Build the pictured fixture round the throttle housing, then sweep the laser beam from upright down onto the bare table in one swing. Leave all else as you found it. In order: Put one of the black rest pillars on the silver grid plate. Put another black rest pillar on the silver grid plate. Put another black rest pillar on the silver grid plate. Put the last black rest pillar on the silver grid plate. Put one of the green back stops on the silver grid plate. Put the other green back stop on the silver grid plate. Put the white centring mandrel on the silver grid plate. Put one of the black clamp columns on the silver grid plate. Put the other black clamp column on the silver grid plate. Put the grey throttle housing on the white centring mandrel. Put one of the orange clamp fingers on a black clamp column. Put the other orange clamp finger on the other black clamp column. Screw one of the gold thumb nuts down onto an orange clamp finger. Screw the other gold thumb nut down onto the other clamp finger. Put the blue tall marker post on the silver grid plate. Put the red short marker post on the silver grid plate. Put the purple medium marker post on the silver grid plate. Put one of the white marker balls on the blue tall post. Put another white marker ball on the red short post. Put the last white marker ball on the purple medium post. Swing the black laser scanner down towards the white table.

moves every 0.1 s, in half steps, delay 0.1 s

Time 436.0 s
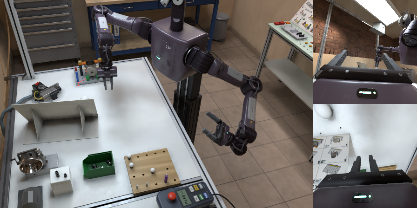C541 R438764587505598479599499517024e420688673 L565739499421443523528500596110e633732561

hold
hold
B501503502
B503510507
B506521515
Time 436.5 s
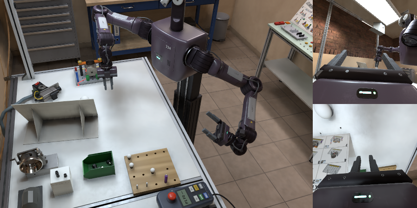C541 R439764586505598479598499517024e421688670 L566739499421443522527500596110e635732560

B509532523
B511541530
B513548534
B515553538
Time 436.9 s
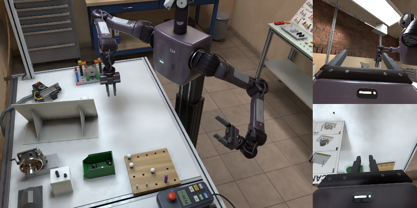C541 R446764568507598479597498523024e423688652 L579739489419443517521500598110e643732554

B515556540
B514556540
B514553538
B513548535
